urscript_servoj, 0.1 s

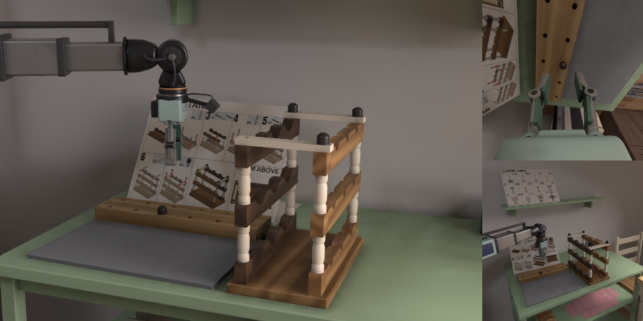R joints -25 91 106 106 0 -91 13, 662 280 978, 0 0 -100, 20 -98 0, 40. Torso joints 707. Camera 1332 -1122 1336, -33 92 -23, 94 34 1
servoj([-0.4310, 1.5837, 0.106, 0.106, -0.0042, -1.5804, 0.2247])
rq_move(148)
set_torso([0.707])

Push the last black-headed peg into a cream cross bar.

servoj([-0.4376, 1.4996, 0.095, 0.095, 0.0049, -1.4978, 0.2416])
